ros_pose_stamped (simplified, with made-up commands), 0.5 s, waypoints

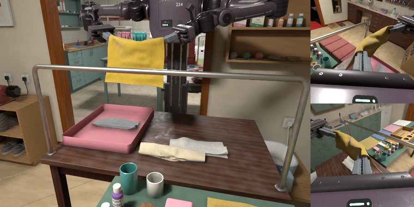R 507 -197 448, 53 78 -33, 81 -58 -7, 2. L 507 21 447, 53 -78 -33, -81 -58 8, 2. Base. Camera 1380 200 510, -91 -22 -35, -24 97 0
right_pose: {position: {x: 0.5069, y: -0.1972, z: 0.4484}, orientation: {x: -0.735, y: -0.353, z: -0.500, w: 0.290}}
right_gripper: {position: 0.0020}
left_pose: {position: {x: 0.5068, y: 0.0206, z: 0.4469}, orientation: {x: 0.735, y: -0.352, z: 0.500, w: 0.294}}
left_gripper: {position: 0.0018}
base: {forward: 0.0000, left: 0.0000, turn_left: 0.000}

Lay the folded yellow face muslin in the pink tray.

right_pose: {position: {x: 0.4118, y: -0.3195, z: 0.3390}, orientation: {x: -0.777, y: -0.330, z: -0.369, w: 0.390}}
right_gripper: {position: 0.0000}
left_pose: {position: {x: 0.4122, y: -0.0988, z: 0.3380}, orientation: {x: 0.775, y: -0.330, z: 0.367, w: 0.393}}
left_gripper: {position: 0.0000}
base: {forward: 0.0002, left: 0.0000, turn_left: 0.000}
